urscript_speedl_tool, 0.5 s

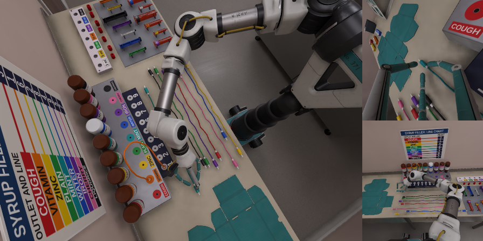R 104 740 -68, 32 72 -61, -34 69 64, 32, tips 0 -23 200, 20 11 199, -19 11 199. Base. Camera 784, 6 96 26, 100 -7 0

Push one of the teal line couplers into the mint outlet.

speedl(in_tool([-0.001, 0.013, 0.056, 0.00, 0.00, 0.00]), a=5)
rq_move(208)
set_thumb([0.000, 0.000, 0.000])
set_index([0.000, 0.000, 0.000])
set_middle([0.000, 0.000, 0.000])
set_base([0.000, 0.000, 0.000])
